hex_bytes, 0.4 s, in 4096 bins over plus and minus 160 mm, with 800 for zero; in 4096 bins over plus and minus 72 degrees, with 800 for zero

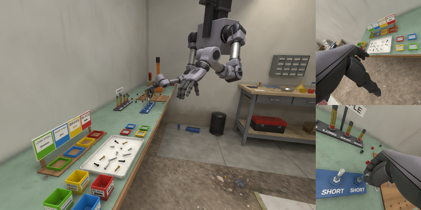R -69 389 1468, -3 100 2, -79 -4 62, 4, tips 15 35 124, 21 55 126, 5 55 124, -12 42 58, -28 39 52. L 161 181 739, 0 100 0, 88 0 47, 96, tips 15 12 123, 26 -105 124, 5 -106 125, -16 -106 122, -40 -102 103. Base. Camera 464, 1 31 95, 100 -2 0

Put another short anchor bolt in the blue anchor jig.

8037F7838800800800FFF7F77BA8137FF82A811800800800800800800800800800800800800800800800000800800800800800800800800800800800800800800800800800800
